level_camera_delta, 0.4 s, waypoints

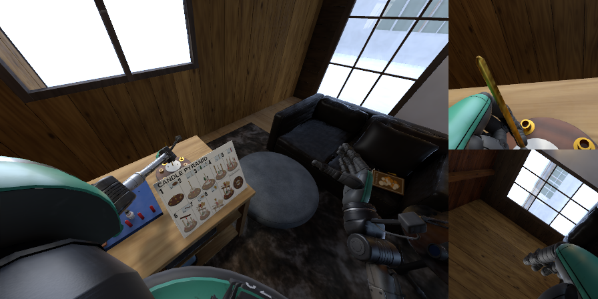R 304 301 297, -46 -16 87, 89 -10 45, 96, tips 15 -12 123, 21 106 124, 4 106 125, -13 107 122, -28 104 102. L -323 656 618, 12 92 36, 89 6 -45, 0, tips 17 -36 106, 19 -53 108, 7 -45 63, -10 -42 56, -22 -41 51. Base. Head 22 43. Camera 766, 0 68 73, 100 0 0

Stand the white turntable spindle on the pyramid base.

R500500500 L500500500500500500503t500504501i500496500m500500501r500500500l501500500 B500500500
